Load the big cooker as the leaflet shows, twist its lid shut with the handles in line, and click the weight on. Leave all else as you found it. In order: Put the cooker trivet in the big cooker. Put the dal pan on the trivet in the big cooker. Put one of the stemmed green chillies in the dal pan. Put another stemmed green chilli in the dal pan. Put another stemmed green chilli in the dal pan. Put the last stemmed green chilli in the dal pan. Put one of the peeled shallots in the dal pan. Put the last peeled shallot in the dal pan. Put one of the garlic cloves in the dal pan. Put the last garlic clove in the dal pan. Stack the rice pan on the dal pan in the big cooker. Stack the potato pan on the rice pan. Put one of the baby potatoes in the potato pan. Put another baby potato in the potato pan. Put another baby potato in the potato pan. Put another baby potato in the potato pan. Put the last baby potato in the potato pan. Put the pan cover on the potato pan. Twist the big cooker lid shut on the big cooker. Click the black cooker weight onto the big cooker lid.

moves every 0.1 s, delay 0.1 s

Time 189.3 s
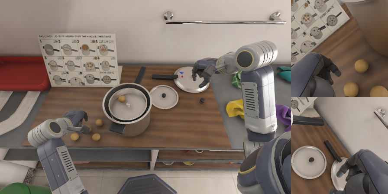C555 R555609348499600500460500592014t515526625i515567625m507544574r490540566l479539560e591614279 L428657320500600502499502400029t515483625i515423625m506457574r490460566l479461559e462630232 E492554

L499517499
L499512499
L499508499
L500504499
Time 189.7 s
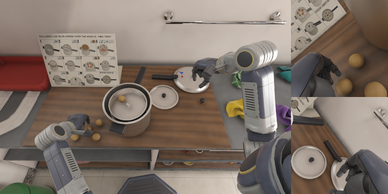C555 R555609348499600500460500592014t515526625i515567625m507544574r490540566l479539560e591614279 L428664320500600502499502400029t515483625i515423625m506457574r490460566l479461559e467629231 E491554

hold
hold
Lt500494500i500504500
hold
Lt500494500i500505500
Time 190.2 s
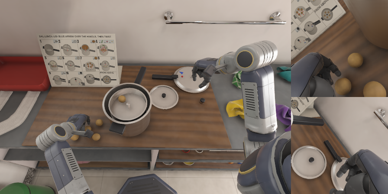C555 R555609348499600500460500592014t515526625i515567625m507544574r490540566l479539560e591614279 L428664320500600502499502400028t515483625i515423625m506457574r490460566l479461559e467629231 E491554

Lt500495500i500504500
Lt500495500i500504500
Li500504500
Lt500495500i500504500
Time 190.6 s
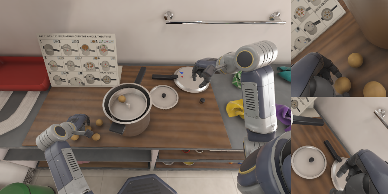C555 R555609348499600500460500592014t515526625i515567625m507544574r490540566l479539560e591614279 L428664320500600502499502400018t515475625i515428625m506457574r490460566l479461559e467629231 E491554

Lt500499500i500501500
Lt500495499i500505499m500500499r500500499l500500499
Lt501491497i501508498m500500497r500500497l500500497
L499499499
L500492499t501491498i501509498m500500497r500500497e498501502
L500483499m500500497r500500497l501499498e494502502
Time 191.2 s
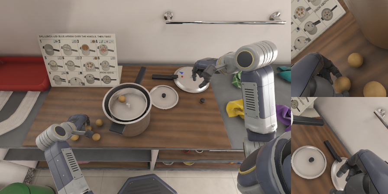C555 R555609348499600500460500592014t515526625i515567625m507544574r490540566l479539560e591614279 L428664320500600502499502400014t515473624i516430625m506457572r490460563l479461557e467629231 E491554

L499474499m500500497l501499498e485504502
L499467499m500500497r500500497l501499498e475506501
L499468499m500500497r500499497l500500498e470506500
L500474499e470504500
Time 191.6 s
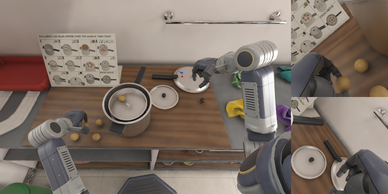C555 R555609348499600500460500592014t515526625i515567625m507544574r490540566l479539560e591614279 L428654320500600502499502400014t515473624i515430625m506457568r490460561l479460555e462630232 E491554

L500485499m500500497r500499497l500500498
hold
hold
Lm500499498r500499499l500499499
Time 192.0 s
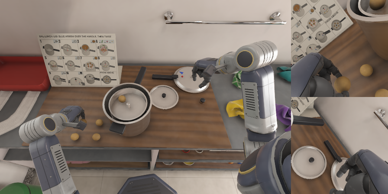C555 R555609348499600500460500592014t515526625i515567625m507544574r490540566l479539560e591614279 L428647320500600502499502400014t515473624i515430625m506456565r490459557l479460552e454632232 E492554

L500498499
L501489499
L503478500500501500500m500499499r499499499l500499499
L509468501501502499500
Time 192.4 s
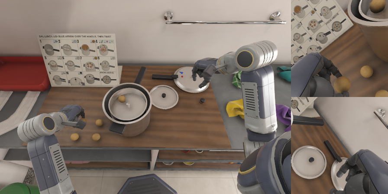C555 R555609348499600500460500592014t515526625i515567625m507544574r490540566l479539560e591614279 L429643321500600502499502400015t515473624i515430625m506455563r490458557l478459551e451632232 E492554

L517462503501503498500
L524459504501503498500
L530459506501504498500
L538465508502505497500e457482537
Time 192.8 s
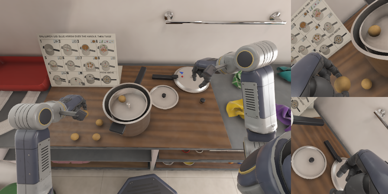C555 R555609348499600500460500592014t515526625i515567625m507544574r490540566l479539560e591614279 L437627322502600503494503400015t515473624i515430625m506455562r489457556l478458551e427630237 E492554

L544473509503506496500e473484538
L548485510503507496500e490490533
L550496510502507496500e501494526
L550505511502507496500e508498519
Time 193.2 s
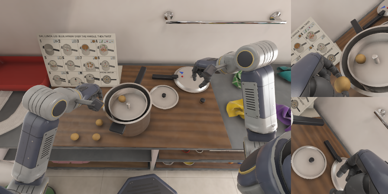C555 R555609348499600500460500592014t515526625i515567625m507544574r490540566l479539560e591614279 L457617327507600506485507401015t515473624i515430625m506455562r489457556l478458551e414623253 E492554

L549511511503508496500e511501514
L549514510503508496500e512502512
L548516510502507496500e512501511
L543519509502506496500e512502507
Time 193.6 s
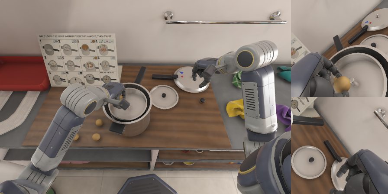C555 R555609348499600500460500592014t515526625i515567625m507544574r490540566l479539560e591614279 L479622332513599508474511404015t515473624i515430625m506455562r489457556l478458551e418622261 E491554

L536522508502505496500e511503502
L522523504
L508523501501502499500
L500519499
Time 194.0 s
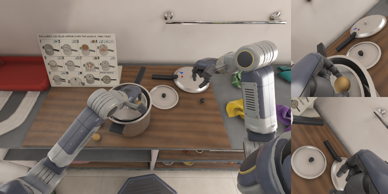C555 R555609348499600500460500592014t515526625i515567625m507544574r490540566l479539560e591614279 L492632335517598508469513406015t515473624i515430625m506455562r489457556l478458551e423624262 E491554

L498513499t500494499i501507499
L498506499t500498500i500502500
L499502499t500501500i500499500
Lt500502500i500498500
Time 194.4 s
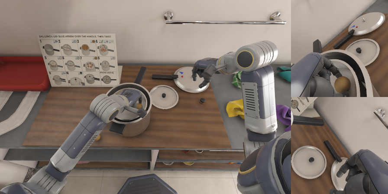C555 R555609348499600500460500592014t515526625i515567625m507544574r490540566l479539560e591614279 L492637335517598509468514406016t515473625i515430625m506455562r489457556l478458551e424626257 E492554

Lt500503500i500497500
Lt500503500i500497500
Lt500504500m500500501r500500501l500500501
Lt500504500i500501500m500501505r501503503l500501501
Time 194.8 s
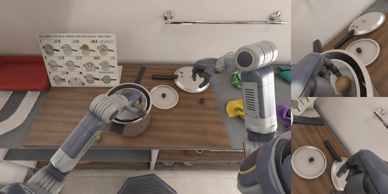C555 R555609348499600500460500592014t515526625i515567625m507544574r490540566l479539560e591614279 L492637335517598509468514406021t515476625i515426625m506455562r489457556l478458551e424626257 E491554

Li500501500m500501506r500502506l500502503
Lm500500506r500501504l501502506
Lm500500506r500500503l501501503
Lm500501505r500500502l501502503
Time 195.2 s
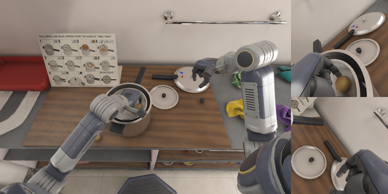C555 R555609348499600500460500592014t515526625i515567625m507544574r490540566l479539560e591614279 L492637335517598509468514406023t515480625i515427625m506455569r490459561l478460555e424626257 E491554

Lm500501504r500500502l501501503
L499498499m500500502r500500502l501501503
L500489499r500500502
L499477499t500504500i499496500m500500501r500500502l500500501
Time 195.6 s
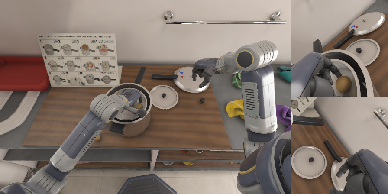C555 R555609348499600500460500592014t515526625i515567625m507544574r490540566l479539560e591614279 L492636335517598508468514406023t515480625i515427625m506456573r490460563l479461558e424626257 E491554

L496467498500499500500r500500502l500500501
L489463497500499501500i500496500r500500502
L472473496499498503500e486490511
L455487494498496504500e483496494
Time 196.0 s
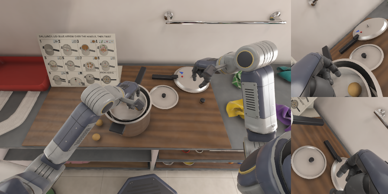C555 R555609348499600500460500592014t515526625i515567625m507544574r490540566l479539560e591614279 L489623335516598509469514406028t515483625i515423625m506457574r490460566l479461559e422622265 E492554

L446495493497495505500e484500483
L445497492497495505500e486500482
L446496493497496505500
L448498493497496505500
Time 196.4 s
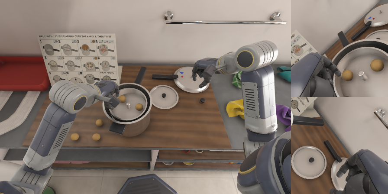C555 R555609348499600500460500592014t515526625i515567625m507544574r490540566l479539560e591614279 L466620332509599506475508403029t515483625i515422625m506457574r490460566l479461559e415621260 E492554

L449504493497496506500
L453514494497496505500
L467531495498497503500
L482544497499499502500e528517464
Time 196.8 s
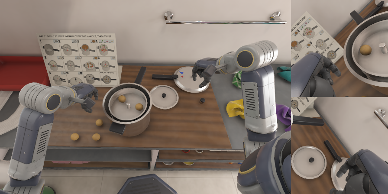C555 R555609348499600500460500592014t515526625i515567625m507544574r490540566l479539560e591614279 L444624330502600502481503402029t515483625i515422625m506457574r490460566l479461559e413623251 E491554

L493548498e535516467
L498544499e538514474
L501535500e535510482
L501525500e528506489
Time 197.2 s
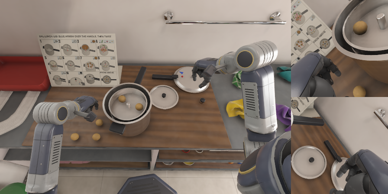C555 R555609348499600500460500592014t515526625i515567625m507544574r490540566l479539560e591614279 L441644329501600501481502402029t515483625i515422625m506457574r490460566l479461559e427630237 E491554

L500513499e515503494
Le504501498
hold
hold
L499507499
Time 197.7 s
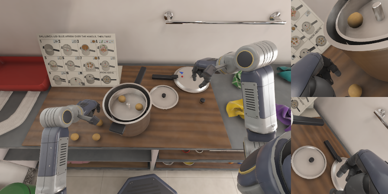C555 R555609348499600500460500592014t515526625i515567625m507544574r490540566l479539560e591614279 L442649329501600502481502402029t515483625i515422625m506457574r490460566l479461559e435631234 E491554

L499516499
L500522499500499500500
L500524499
L499521499
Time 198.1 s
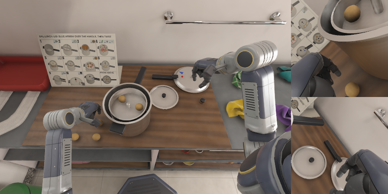C555 R555609348499600500460500592014t515526625i515567625m507544574r490540566l479539560e591614279 L441657330501600501482502402029t515483625i515422625m506457574r490460566l479461559e446632232 E492554

L499517498
L499512498
L500509499
L500505499
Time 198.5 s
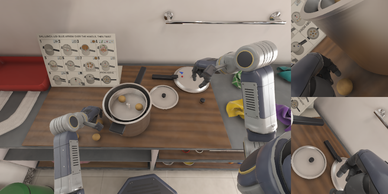C555 R555609348499600500460500592014t515526625i515567625m507544574r490540566l479539560e591614279 L441663329501600501482502402029t515483625i515422625m506457574r490460566l479461559e452632231 E492554

hold
hold
Lt501494500i500504500
Li500505500
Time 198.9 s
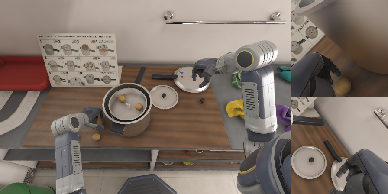C555 R555609348499600500460500592014t515526625i515567625m507544574r490540566l479539560e591614279 L441665329500600501482502402029t515483625i515422625m506457574r490460566l479461559e454632231 E491554

Lt500494500i500505500
Lt500495500i500505500
Lt500495500i500505500
Li500505500
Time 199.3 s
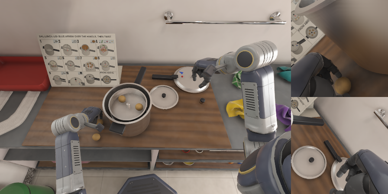C555 R555609348499600500460500592014t515526625i515567625m507544574r490540566l479539560e591614279 L441664329500600502482502402019t515476625i515428625m506457574r490460566l479461559e454632231 E491554

Lt500495500i500505500
Lt500497499i500504499
Lt500492498i501508498m500500497r500500497l500499498
Li501508498l501500497
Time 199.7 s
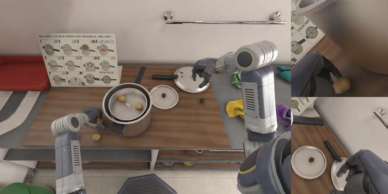C555 R555609348499600500460500592014t515526625i515567625m507544574r490540566l479539560e591614279 L441664329500600502482502402016t515475625i515430626m506457574r490460566l479461559e454632231 E491554

L499498499t501490498i501509498m500500497r500500497l501499497
L499492499m500500497r500500497l501499497
L500483499m500500497r500500497
L500473499m500500497l500500498
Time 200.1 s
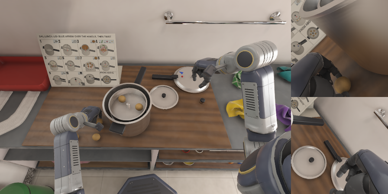C555 R555609348499600500460500592014t515526625i515567625m507544574r490540566l479539560e591614279 L441661329500600502482502402015t515474625i515431625m506456569r490460561l479460555e450632231 E491554

L499467499m500500497r500500497l500500498e453499504
L499469498e453496506
L500474498m500500497r500499497l500499498e463495507
L501485499e480497506
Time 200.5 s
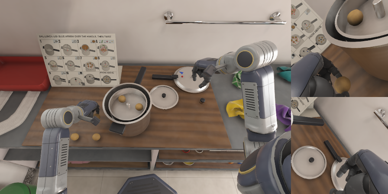C555 R555609348499600500460500592014t515526625i515567625m507544574r490540566l479539560e591614279 L441649329500600502482502402015t515474625i515431625m506456567r490460559l479460553e436631233 E491554

Lm500500497r500499498l500499498e493499503
L500499499
hold
L499498499m500499499r500499499l500499499
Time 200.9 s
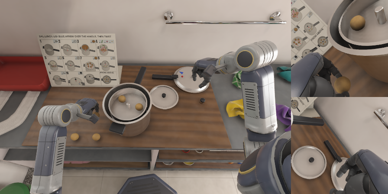C555 R555609348499600500460500592014t515526625i515567625m507544574r490540566l479539560e591614279 L441647329500600502482502402015t515474625i515431625m506456564r490459557l478459551e431630234 E491554

L500490499500501500500
L501479498
L504467498500503500500
L508459499500506500500
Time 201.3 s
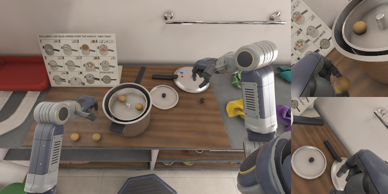C555 R555609348499600500460500592014t515526625i515567625m507544574r490540566l479539560e591614279 L442641329500600501480501402016t515474625i515431625m506455563r490458556l478458551e426629237 E492554

L512454499500508500500
L514452498499510500500e461474540
L517452497499512500500e465469544
L519454497499514500500
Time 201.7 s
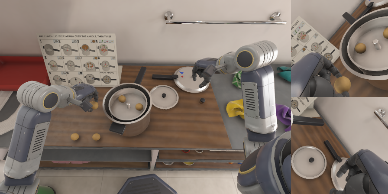C555 R555609348500600500460500592014t515526625i515567625m507544574r490540566l479539560e591614279 L448618329500600501465501406016t515474625i515431625m506455563r490458556l478458551e406617256 E491554

L522465497499515500500
L524478497498517501500
L525492497498517501500
L525501497499517500500
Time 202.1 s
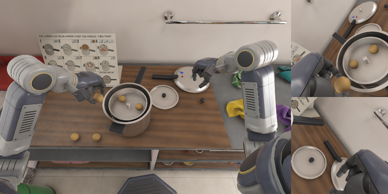C555 R555609348499600500460500592014t515526625i515567625m507544574r490540566l479539560e591614279 L457607328498600499446498416016t515474625i515431625m506455563r490458556l478458551e402609267 E492554

L525510497499517500500
L524516497499518501500
L524521497499518501500
L525523497499517501500
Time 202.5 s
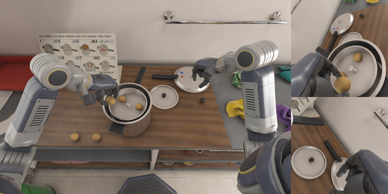C555 R555609348499600500460500592014t515526625i515567625m507544574r490540566l479539560e591614279 L468612327497600497426496433016t515474625i515431625m506455563r490458556l478458551e405609272 E491554

L525523497500517501500
L524524497500517501500
L522526497499515500500e507503502
L519528497500513500500
